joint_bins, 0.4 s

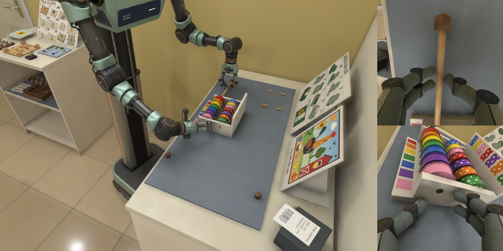R joints 11 -3 63 63 -74 -45, 483 -3 40, 13 88 -45, 86 13 49, 41, tips 0 -30 145, 12 28 147, -12 29 147. L joints -6 20 105 20 -98 -159, 388 334 55, 0 1 -100, 96 27 0, 12, tips 0 14 145, 12 -15 146, -12 -15 146. Torso joints 907. Base. Camera 985 -690 782, -49 57 -66, 76 65 0

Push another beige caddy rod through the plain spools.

128 128 128 128 128 128 85 128 128 128 128 128 128 128 128 128 127 143 139 143 120 136 30 128 129 128 128 127 128 128 127 128 128 128 128 128
